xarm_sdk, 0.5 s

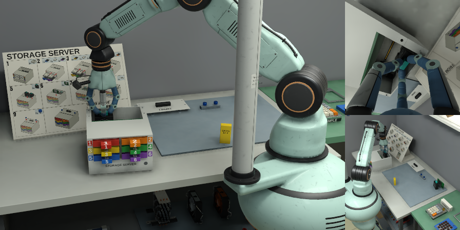R 464 387 126, 2 -1 -100, 96 -29 2, 18, tips 0 -7 146, 19 9 146, -20 10 147. Base. Camera -859 803 763, 81 -41 -43, -44 -90 2
arm.set_servo_cartesian([463.7, 386.6, 125.7, 179.0, 0.0, 73.1])
arm.set_gripper_position(107)
arm.move_thumb(0.0, -7.1, 146.0)
arm.move_index(18.9, 9.5, 146.2)
arm.move_middle(-20.3, 10.1, 146.7)
base.move(0.0, 0.0, 0.0)

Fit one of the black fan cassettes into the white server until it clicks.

arm.set_servo_cartesian([463.6, 386.9, 127.0, 178.9, 0.0, 73.1])
arm.set_gripper_position(238)
arm.move_thumb(0.0, -25.9, 145.8)
arm.move_index(22.8, 12.7, 146.1)
arm.move_middle(-26.0, 14.8, 146.5)
